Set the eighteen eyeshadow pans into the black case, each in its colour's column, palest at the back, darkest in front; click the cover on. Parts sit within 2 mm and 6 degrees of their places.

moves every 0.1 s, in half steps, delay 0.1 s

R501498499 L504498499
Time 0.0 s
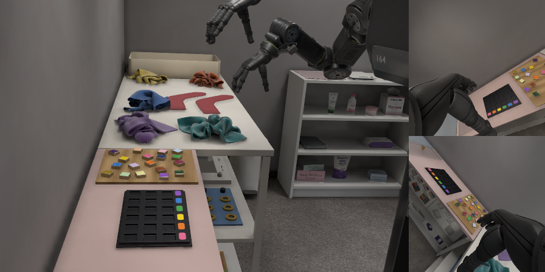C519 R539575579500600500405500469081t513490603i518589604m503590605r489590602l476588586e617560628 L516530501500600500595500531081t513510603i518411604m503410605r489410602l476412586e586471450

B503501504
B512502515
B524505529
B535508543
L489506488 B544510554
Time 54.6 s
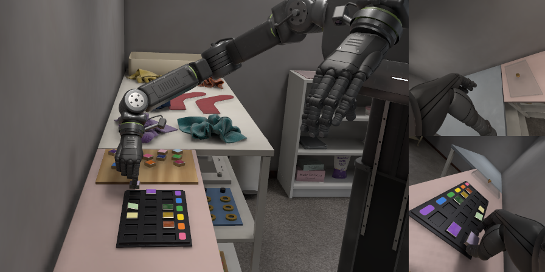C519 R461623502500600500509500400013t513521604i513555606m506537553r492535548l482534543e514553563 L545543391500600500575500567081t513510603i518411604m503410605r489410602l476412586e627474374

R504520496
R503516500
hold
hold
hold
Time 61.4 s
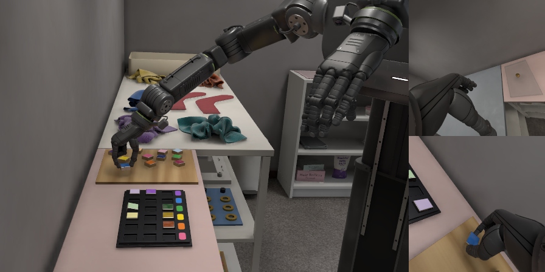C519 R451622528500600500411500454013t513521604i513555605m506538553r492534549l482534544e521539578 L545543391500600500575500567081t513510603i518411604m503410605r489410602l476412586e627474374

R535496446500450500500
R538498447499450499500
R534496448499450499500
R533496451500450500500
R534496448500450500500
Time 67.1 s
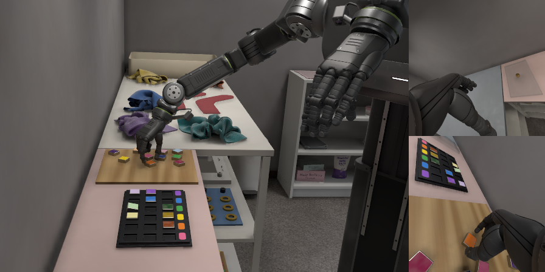C519 R465626550500600500430500428019t513518605i513561606m505537562r492534556l482533550e541545585 L545543391500600500575500567081t513510603i518411604m503410605r489410602l476412586e627474374

Rt500505500i500494500
Rt500505500i500494500
Rt500503499i500496499
R503496500t500508498i501492498m500500498r500500498l500500499
R501486499t501509497i502490497m500500497l500500498
R502472496t501511497i502489497r500500497e508490506
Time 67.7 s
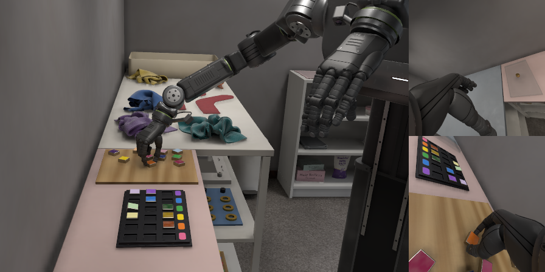C519 R465627550500600500430500428012t512522605i513556606m505537561r492534555l482533549e541546585 L545543391500600500575500567081t513510603i518411604m503410605r489410602l476412586e627474374

R505470482501494501500m500500497l501500498e508498503
R508474461501486501500r500500498l501500498e500506497
R510484431500476500500m500500497r500500498e483502494
R512490403500470500500r500500498l500500498
R514494379500464500500
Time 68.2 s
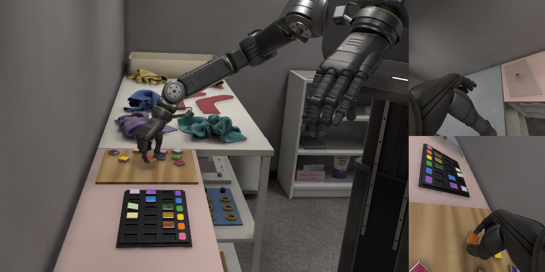C519 R466623543500600500437500423012t513522604i513556606m505537557r492534552l483533546e540545585 L545543391500600500575500567081t513510603i518411604m503410605r489410602l476412586e627474374

R518494365500462500500m500500498r500500498l500500498
R519494358499462499500
R521494357499462499500m500500498r500500498
R520496355497462500500
R520496355499460501500m500501498r499501498l500501499
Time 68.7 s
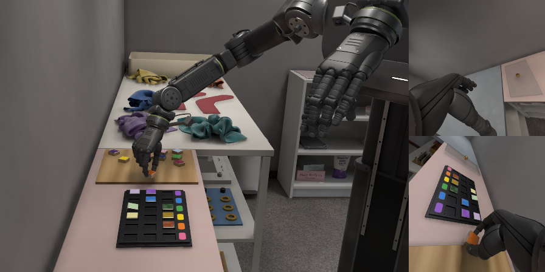C519 R469622515500600501459501409012t513522604i513556606m505537554r492534549l483533544e527546578 L545543391500600500575500567081t513510603i518411604m503410605r489410602l476412586e627474374

R520496355499460501500
R520496355499460501500
R518496354499462501500
R518496354497462500500
R519496361499462499500
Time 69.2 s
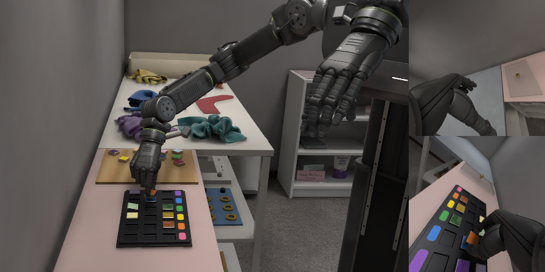C519 R472623489500600501483501401012t513522604i513556606m505538553r491535548l482534543e519556566 L545543391500600500575500567081t513510603i518411604m503410605r489410602l476412586e627474374

R517496373500464500500
R513496399499468501500
R511498425499474501500
R508508458
R505516479499492501500
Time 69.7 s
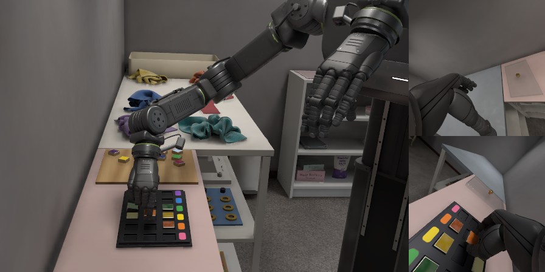C519 R475623463500600500509500400012t513522604i513556606m505538553r491535548l482534543e513566545 L545543390500600500575500567081t513510603i518411604m503410605r489410602l476412586e627474374

R505520493
R501516499t502510498r500501499l500501500
R501510501500500500500
hold
hold
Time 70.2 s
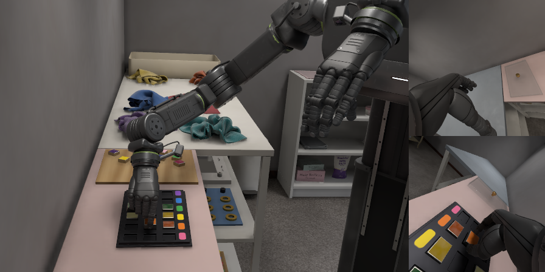C519 R476626462500600500511500401013t513522605i513556605m505538553r491535547l482535543e514567543 L545543391500600500575500567081t513510603i518411604m503410605r489410602l476412586e627474374

hold
R501502501t501508498i501493498r500501500
R501506501t500503500i500497500r500501500
Rt500499500i500501500r500499500
R501500501t500499500i500501500r500499500
R501488501t500498500i500502500
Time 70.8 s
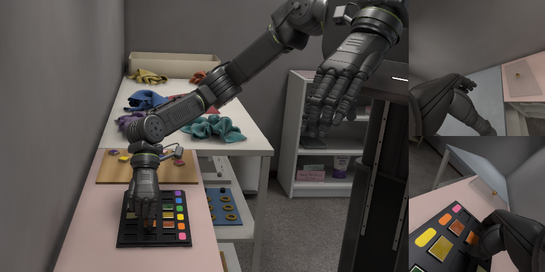C519 R476627462500600500511500401014t513521605i513557606m505538553r492536547l482535543e514568543 L545543391500600500575500567081t513510603i518411604m503410605r489410602l476412586e627474374

R501476504t500498500i500502500
R498468518500502500500t500495500i500505500m500500501r500500501l500499501
R491466538500506500500t500494500i500506500m500499505r500498502l500499503
R480472567500510500500m500498506r500499505
R473480592500514500500m500499506l501498503
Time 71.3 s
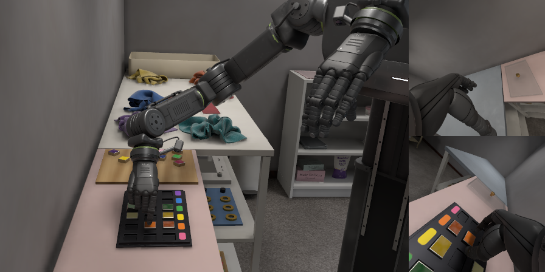C519 R475623465500600500510500400021t513516605i513562606m505537554r492534548l482534544e513565546 L545543390500600500575500567081t513510603i518411604m503410605r489410602l476412586e627474374

R465486613500516500500m500500505r500500503l501499504
R460492626500516500500t499500500r500500502
R458494633500516500500r500500502
R458496635500516500500l500500501
R458496635500518500500r500500502l500500501
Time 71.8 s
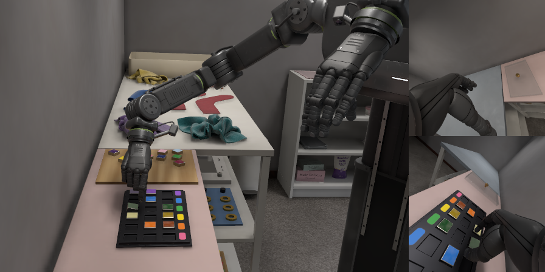C519 R467620490500600499498499400024t513514605i513564606m505536562r492534554l482533549e516555564 L545543391500600500575500566081t513510603i518411604m503410605r489410602l476412586e627474374

R458498635501518501500
R458498635503518500500
R458500635503516500500
R458500635501516499500
R458500635500516500500
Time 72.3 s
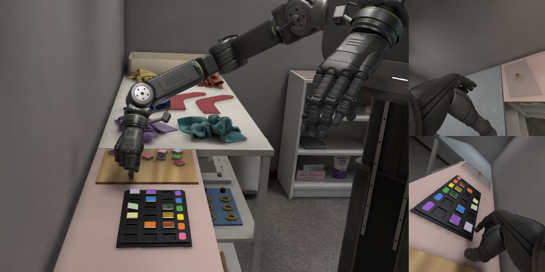C519 R457620518500600500485500401024t512514605i513564606m505536562r492534555l482533550e520549571 L545543391500600500575500567081t513510603i518411604m503410605r489410602l476412586e627474374

R458500635501518501500
R460502634503518500500
R463504626503516500500
R466504615503514500500
R474508591501514501500
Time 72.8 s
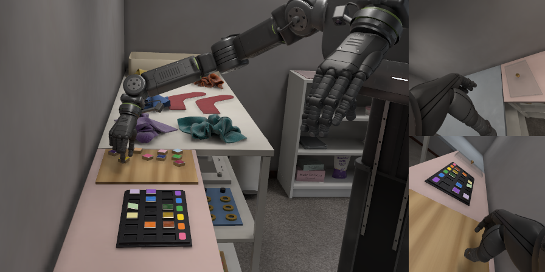C519 R448620545500600499474499404024t512514605i513564606m505536562r492534555l482533550e519549570 L545543391500600500575500567081t513510603i518411604m503410605r489410602l476412586e627474374

R480512567501512501500
R490516539
R498518518501504499500
hold
R503506500
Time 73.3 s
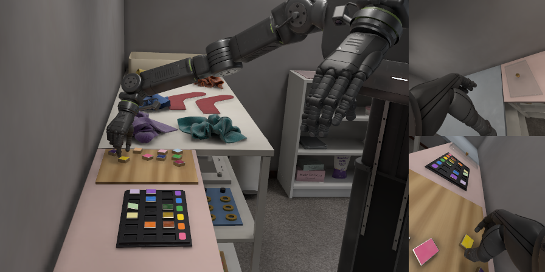C519 R444623556500600499468499405024t512514605i513564606m505536562r492534555l482533550e516551566 L545543391500600500575500567081t513510603i518411604m503410605r489410602l476412586e627474374

hold
hold
hold
R501512499t500504500i499496500
R501522499t500506500i499494500
R503522497t500506500i500493500
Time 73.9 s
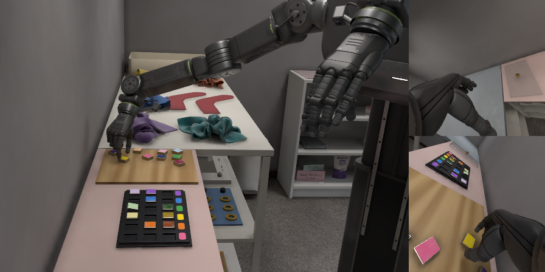C519 R444625556500600500468500405022t512516605i512563606m505536562r492534555l482533550e514552564 L545543391500600500575500567081t513510603i518411604m503410605r489410602l476412586e627474374

Rt500506500i500492500
Rt500506500i500492500
Rt500503500
Rt500505498i501493498
R503496503t501510497i502489496m500500498r500500498l500500498
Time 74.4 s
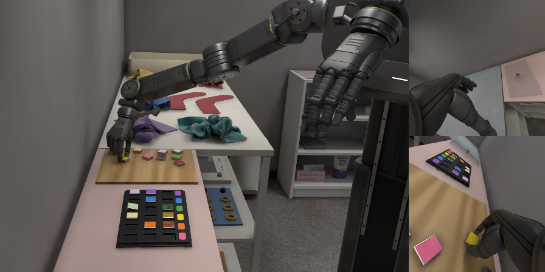C519 R444627556500600500468500405013t512521605i512556607m505536562r492534555l482533550e514553562 L545543391500600500575500567081t513510603i518411604m503410605r489410602l476412586e627474374

R501484501m500500497l501500498
R503470497r500500497l501500498
R509468481500496500500i501491498m500500497l501500498
R519474461500492500500r500500498l500500498e522484534
R527482432500488500500e524486532
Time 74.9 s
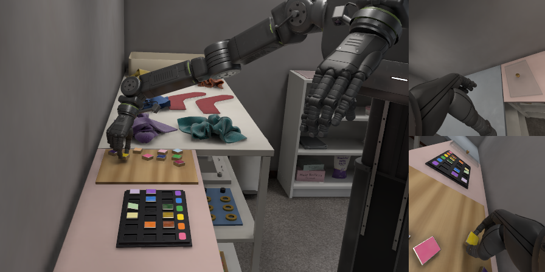C519 R444624555500600500469500405013t512521605i513555606m505537558r492534552l483533547e517551567 L545543391500600500575500567081t513510603i518411604m503410605r489410602l476412586e627474374

R537490407500484500500m500500497r500500498l500500498e524490529
R545494383499482501500e523496522
R550496371497482500500r500500498l500500498e515498513
R552496364497480500500m500500498r500500498
R553496362499480499500
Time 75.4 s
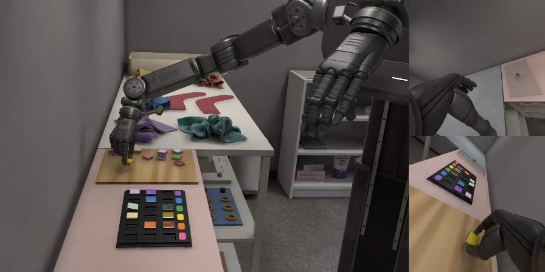C519 R452622534500600501479501402012t513521604i512555606m505537555r492533550l482533545e521549572 L545543391500600500575500567081t513510603i518411604m503410605r489410602l476412586e627474374

R553496362497480500500
R552496361497482500500m500501499r500501499l500501499
R552498361499482501500
R552496361499480501500
R550496362499480501500
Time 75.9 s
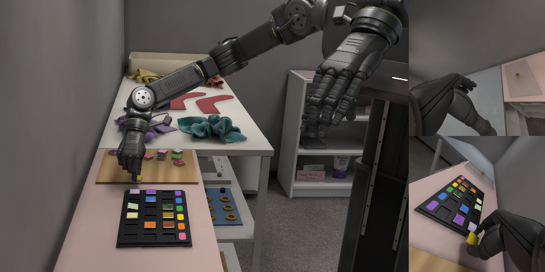C519 R463622506500600501493501400013t513521604i512555606m505538553r492534548l482534543e518553567 L545543391500600500575500567081t513510603i518411604m503410605r489410602l476412586e627474374

R550496362497480500500i502490497r499501499l500501499
R546496369499482499500
R542496380499482501500
R536498405499484501500
R526500430499488501500
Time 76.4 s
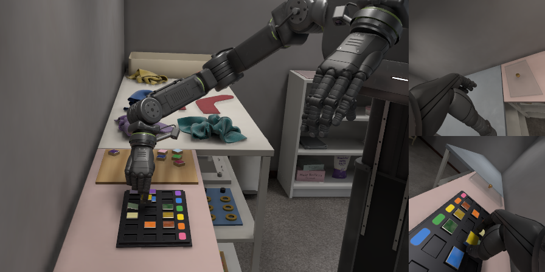C519 R471622481500600501505501400013t512521604i513555606m505538553r491535547l482535543e515560557 L545543391500600500575500567081t513510603i518411604m503410605r489410602l476412586e627474374

R517508460500492500500
R509516481
R505520493
R501516499
hold
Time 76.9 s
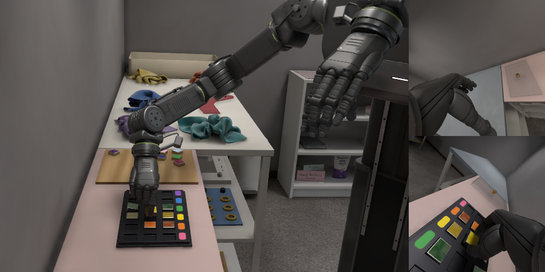C519 R475625472500600501511501401013t512521604i513555606m505538553r491535547l482535543e515564551 L545543391500600500575500567081t513510603i518411604m503410605r489410602l476412586e627474374

R501504501499500501500
hold
hold
hold
R501502501500502500500t501507498i501493498r500501500
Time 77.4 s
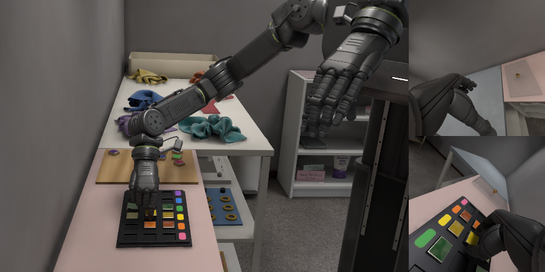C519 R475626472500600500511500401013t512521604i513555606m505538553r491535547l482535543e515564551 L545543391500600500575500567081t513510603i518411604m503410605r489410602l476412586e627474374

R501504501500506500500t500502500i500498500
Rt500499500i500501500r500499500
Rt500499500i500501500r500499500
R503488500t500498500i500502500
R503476503500502500500t500498500i500502500
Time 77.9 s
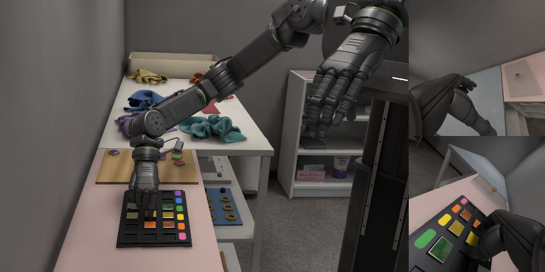C519 R475627472500600500508500400016t512519605i513557606m505538553r491535547l482535542e515565551 L545543391500600500575500567081t513510603i518411604m503410605r489410602l476412586e627474374

R504466510500510500500t500495500i500506500m500500501r500500501l500500501
R505466523500520500500t500495500i500507500m500499505r500500503l500499503
R508472541500530500500t500497500m500498506r500501504l501498505
R507480558500538500500m500499506r500499505l500499503
R509488573500544500500m500500505r500499503
